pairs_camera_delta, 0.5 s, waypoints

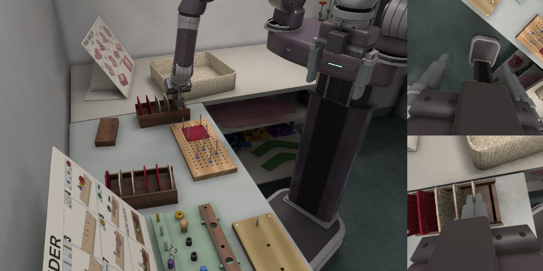R -117 -162 1304, -21 28 94, 95 -18 26, 4. L 273 -109 674, -1 82 58, -68 -42 60, 94. Base. Camera 718, 1 -82 -58

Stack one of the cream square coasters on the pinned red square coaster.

R: position x=+1 y=-39 z=-29 rotation rx=-0.1 ry=-0.1 rz=+0.0 grip=-4 | L: position x=+0 y=+0 z=+0 | base forward=+0 left=+0 turn_left=+0.0
